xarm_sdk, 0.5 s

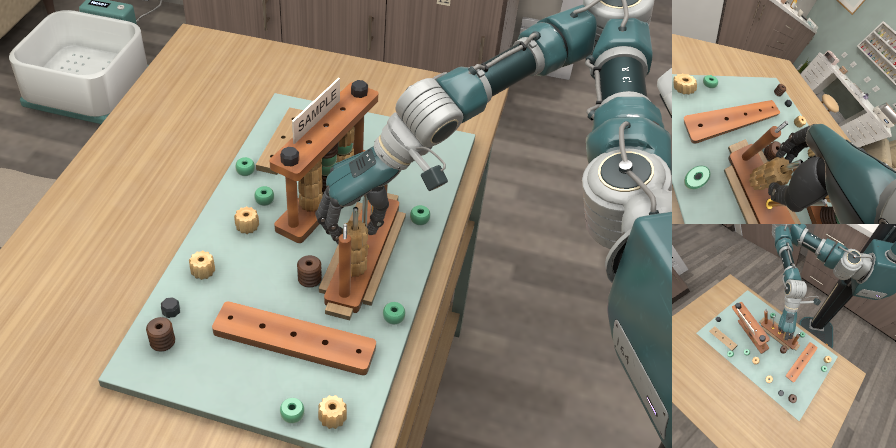R 350 -376 123, 0 0 -100, 100 0 0, 33, tips 15 21 125, 24 69 126, 6 69 126, -10 43 55, -22 42 51. Base. Camera 553 494 1064, -14 -68 -72, -98 20 0
arm.set_servo_cartesian([349.8, -376.0, 122.6, 179.8, 0.1, 90.0])
arm.set_gripper_position(294)
arm.move_thumb(15.1, 20.7, 124.5)
arm.move_index(23.9, 69.1, 125.9)
arm.move_middle(6.3, 68.8, 125.8)
arm.move_ring(-10.2, 42.7, 55.5)
arm.move_little(-22.2, 42.2, 50.7)
base.move(0.0, 0.0, 0.0)

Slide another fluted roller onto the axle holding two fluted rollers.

arm.set_servo_cartesian([349.9, -376.3, 122.7, 179.8, 0.1, 90.0])
arm.set_gripper_position(384)
arm.move_thumb(15.2, 14.6, 124.6)
arm.move_index(23.9, 75.8, 126.0)
arm.move_middle(6.3, 75.5, 125.9)
arm.move_ring(-10.3, 42.3, 57.4)
arm.move_little(-21.5, 41.7, 51.1)
base.move(-0.1, -0.2, 0.0)
